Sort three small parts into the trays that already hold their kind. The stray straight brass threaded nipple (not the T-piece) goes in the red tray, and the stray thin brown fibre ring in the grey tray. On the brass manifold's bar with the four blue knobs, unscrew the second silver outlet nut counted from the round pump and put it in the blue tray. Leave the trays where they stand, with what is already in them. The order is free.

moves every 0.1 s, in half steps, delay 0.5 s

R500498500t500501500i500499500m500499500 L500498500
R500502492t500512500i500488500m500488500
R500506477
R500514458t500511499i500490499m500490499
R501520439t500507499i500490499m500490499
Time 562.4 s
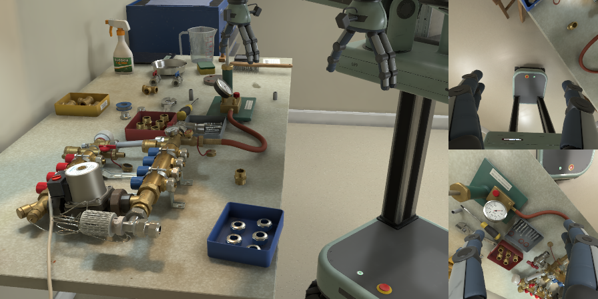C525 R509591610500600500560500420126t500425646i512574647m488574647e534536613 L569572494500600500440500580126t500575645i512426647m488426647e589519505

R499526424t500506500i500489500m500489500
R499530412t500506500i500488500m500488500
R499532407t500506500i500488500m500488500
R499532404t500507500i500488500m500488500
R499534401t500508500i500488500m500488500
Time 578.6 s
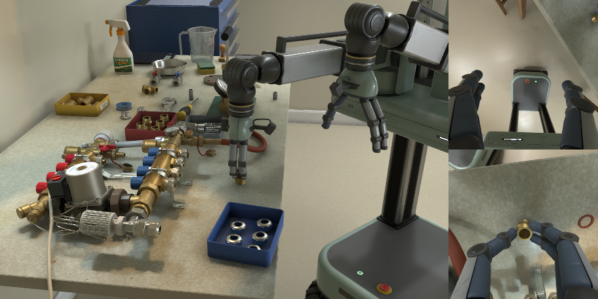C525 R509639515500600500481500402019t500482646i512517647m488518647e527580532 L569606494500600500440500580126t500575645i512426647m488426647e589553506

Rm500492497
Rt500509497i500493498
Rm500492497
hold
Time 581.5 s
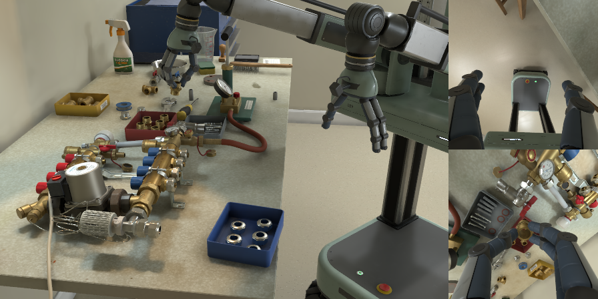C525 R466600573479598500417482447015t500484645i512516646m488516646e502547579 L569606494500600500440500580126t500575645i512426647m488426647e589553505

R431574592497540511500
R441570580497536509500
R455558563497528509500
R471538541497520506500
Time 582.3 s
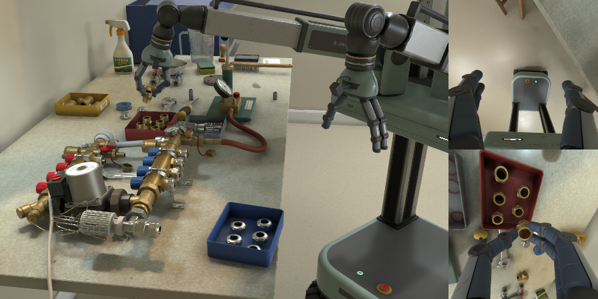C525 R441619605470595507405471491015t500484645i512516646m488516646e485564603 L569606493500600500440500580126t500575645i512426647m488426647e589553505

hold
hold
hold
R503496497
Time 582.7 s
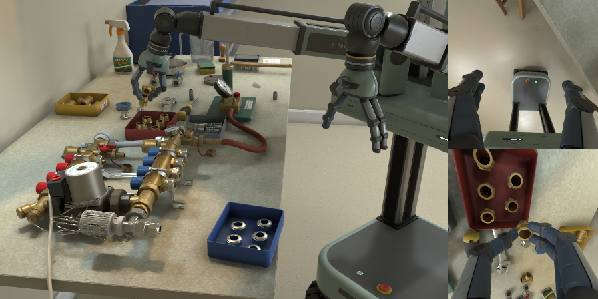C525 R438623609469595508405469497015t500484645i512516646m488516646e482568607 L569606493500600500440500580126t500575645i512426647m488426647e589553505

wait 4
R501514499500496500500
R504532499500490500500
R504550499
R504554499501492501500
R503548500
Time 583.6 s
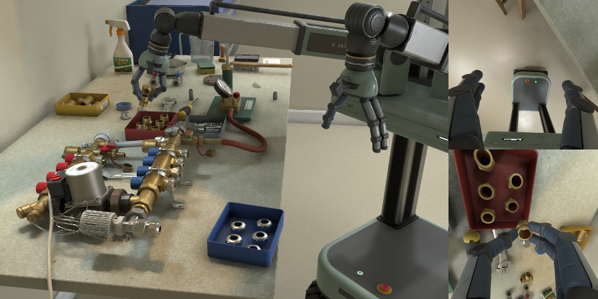C525 R438623609469595508405469497015t500484645i512516646m488516646e482568607 L569606493500600500440500580126t500575645i512426647m488426647e589553505

R503540500
R501532501
R500526500
hold
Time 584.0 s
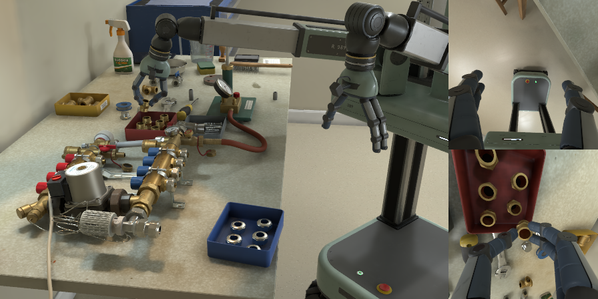C525 R439628609469595507405469494015t500484645i512516646m488516646e483572607 L569606493500600500440500580126t500575645i512426647m488426647e589553505

hold
R501500499
hold
hold
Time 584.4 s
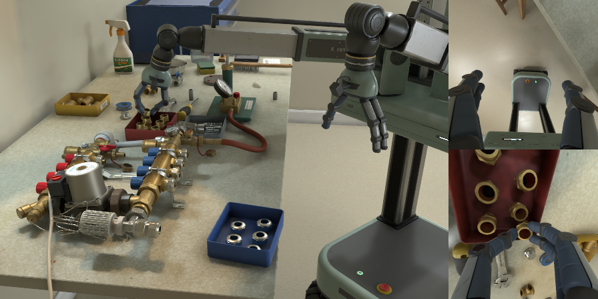C525 R439635609468594507405468492015t500484645i512516646m488516646e483578607 L569606493500600500440500580126t500575645i512426647m488426647e589553505

Rt500505498i500496498m500496499
Rt500501500i500499500m500499500
Rt500498500i500502500m500502500
Rt500498500i500502500m500502500
Ri500502500
Rm500501500
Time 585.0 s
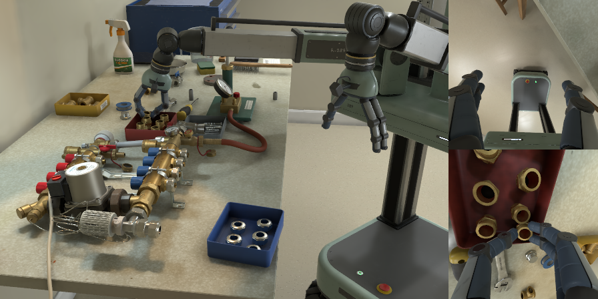C525 R439637609468594507405468492015t500484645i512516646m488516646e483581607 L569606493500600500440500580126t500575645i512426647m488426647e589553505

Rt500499500
hold
R500492500t500499500i500501500
R500482500t500499500
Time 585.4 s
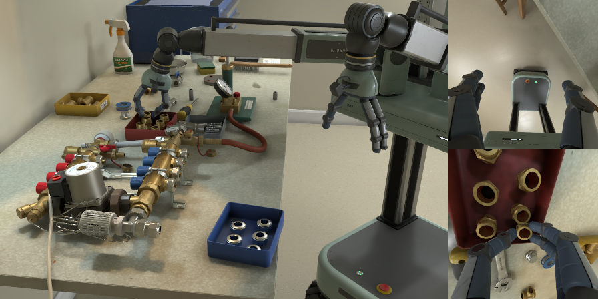C525 R439637609468594507405468492019t500482645i512518646m488518646e483581607 L569606493500600500440500580126t500575645i512426647m488426647e589553505

R500466500
R501450501
R503432500
R501412499
R501404499
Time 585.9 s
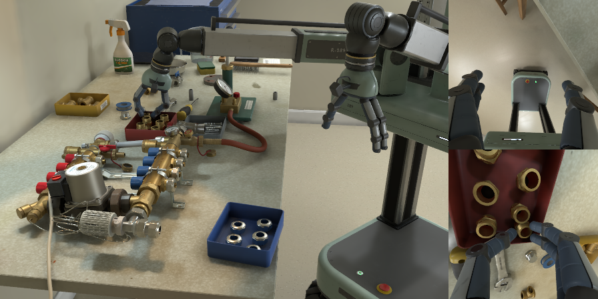C525 R439636609468594507405468492021t500481645i512519646m488519646e483580607 L569606493500600500440500580126t500575645i512426647m488426647e589553505

R500410500
R500432500
hold
R500482500
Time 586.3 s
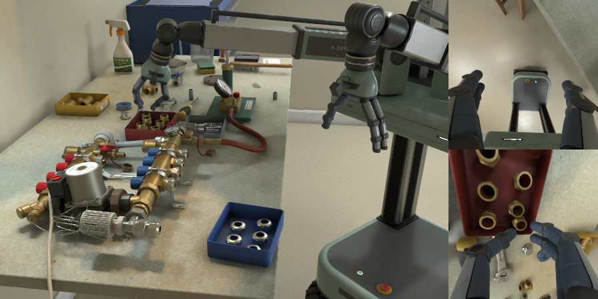C525 R439628609468594507405468492022t500480645i512519646m488519646e483575607 L569606493500600500440500580126t500575645i512426647m488426647e589553505

hold
hold
hold
Rt500497501i500503501m500503501
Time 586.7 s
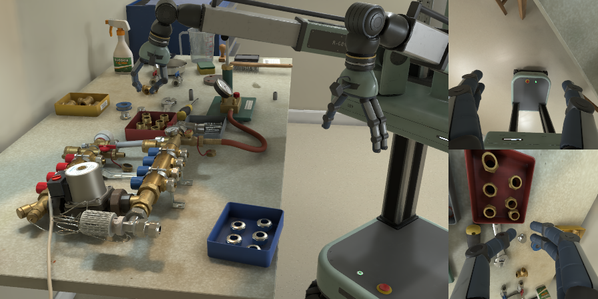C525 R439615609468594507405468492022t500480645i512519646m488519646e483563607 L569606493500600500440500580126t500575645i512426647m488426647e589553505

Rt500484505i500516504m500516504
Rt500466505i500535504m500535504
Rt500457501i500542501m500543501
Rt500463496i500539496m500539496
Ri500525495m500525495
Rt500486496
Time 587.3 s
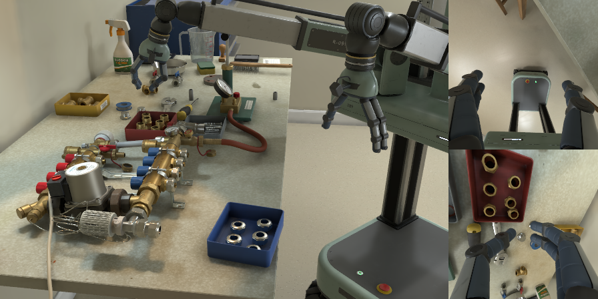C525 R439614609468594507405468492025t500478646i512521647m488520647e483561607 L569606493500600500440500580126t500575645i512426647m488426647e589553505

hold
hold
Rt500499500
R510494490499500499500t500513500i500488500m500488500
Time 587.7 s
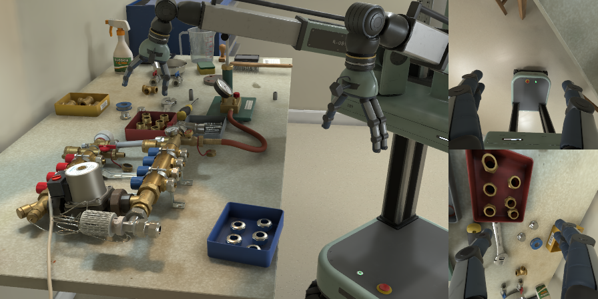C525 R439614609468594507405468492115t500434648i512566649m488566649e483561607 L569606493500600500440500580126t500575645i512426647m488426647e589553505

R524488473497502497500
R546482447494502497500i500489500m500489500
R566476425493504496500t500507499i500490499m500490499
R580474405490504496500t500506500i500489500m500489500
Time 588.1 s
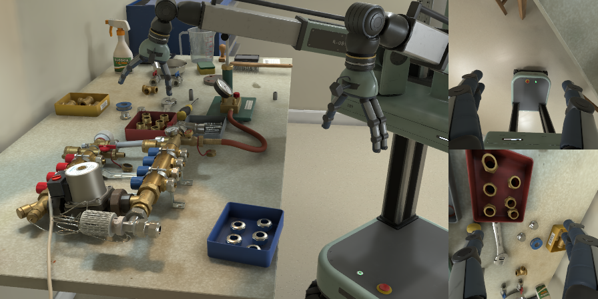C525 R439614609468594507405468492126t500424645i512574647m488574647e483561607 L569606493500600500440500580126t500575645i512426647m488426647e589553505

R588472393489504494500t500507500i500489500m500489500
R588474385489504494500t500507500i500488499m500488499
R588476382490506493500t500507500i500488495m500488495
R584480381490506493500t500508500i500488490m500488490
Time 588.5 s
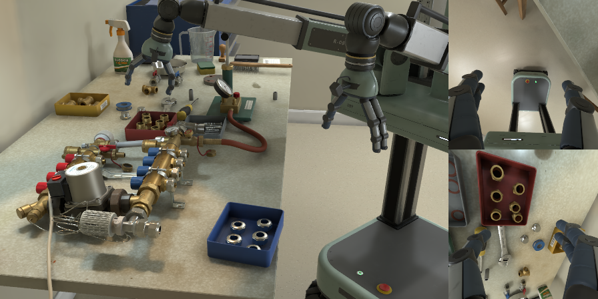C525 R443613604469595506405469494107t500437646i512561647m488561647e485560605 L569606494500600500440500580126t500575645i512426647m488426647e589553505

R583482379490506493500t500508500i500487486m500487486
R578486378487504493500t500509497i500489489m500489489
R576490375487504493500t500509492i500490493m500490493
R574494374487504493500t500509489i500492497m500492497
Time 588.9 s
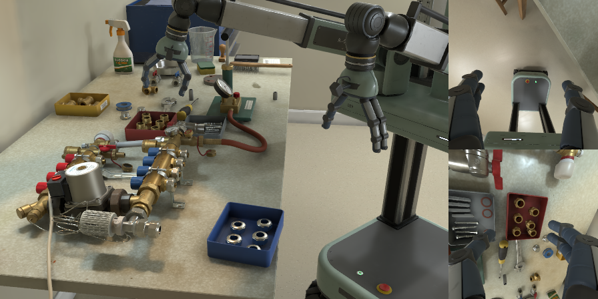C525 R457609587472596501404472498084t500445646i512547646m488546646e496557594 L569606493500600500440500580126t500575645i512426647m488426647e589553505

R571496371489506494500t500512487
R570500369489506494500t500511491i500497500m500497500
R566506368489506494500t500509494
R563514368487504493500t500506498
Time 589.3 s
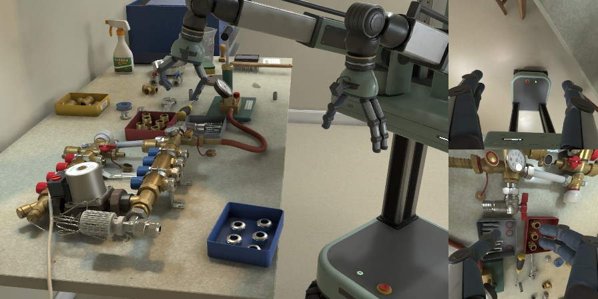C525 R470606568475597497403475502058t500456644i512530632m488530632e506554580 L569606493500600500440500580126t500575645i512426647m488426647e589553505

R560520368487504493500t500494504i500499500m500499500
R556528370487506493500t500503500
R553536370489506492500
R547546370489506494500
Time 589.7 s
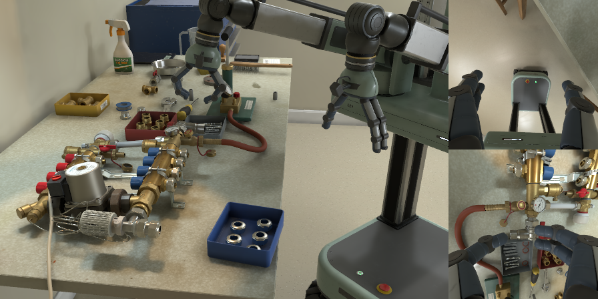C525 R481606547478597491403478507037t500470630i512524630m488524630e515554566 L569606493500600500440500580126t500575645i512426647m488426647e589553505

R544552370489504494500
R540560374489504494500t500501500
R536566375487504493500
R532572380487506493500
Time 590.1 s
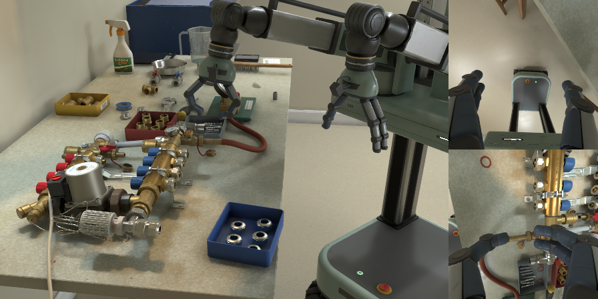C525 R491610526481597486402482511035t500471631i512523631m488523631e521556551 L569606493500600500440500580126t500575645i512426647m488426647e589553505

R529576385489506494500
R525570401490504496500
R519556421491504497500
R512536448494502497500
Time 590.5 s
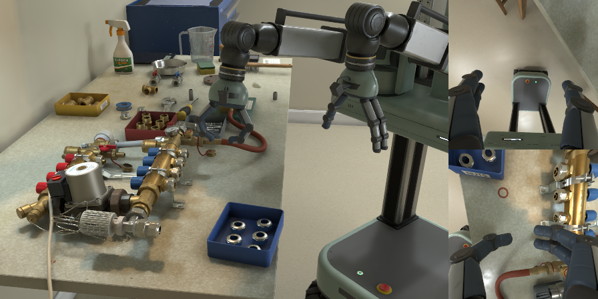C525 R498618505484597481402487514031t500475629i512523631m488523631e526563535 L569606493500600500440500580126t500575645i512426647m488426647e589553505

R507520470
hold
hold
hold
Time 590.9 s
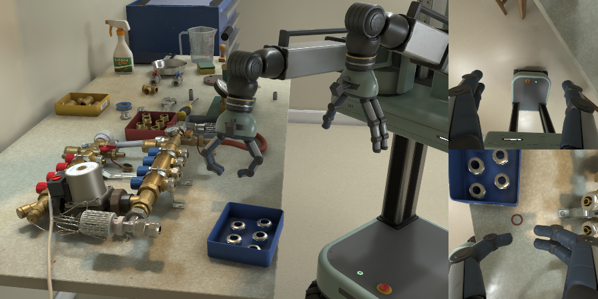C525 R503630487486596476402491518031t500475629i512523631m488523631e528573522 L569606493500600500440500580126t500575645i512426647m488426647e589553505

hold
hold
hold
R499498504
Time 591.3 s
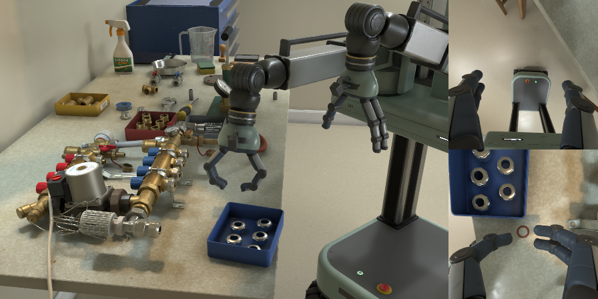C525 R504634482487596474402492519031t500475629i512523631m488523631e528578516 L569606493500600500440500580126t500575645i512426647m488426647e589553505

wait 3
R500498500
hold
hold
R500518500
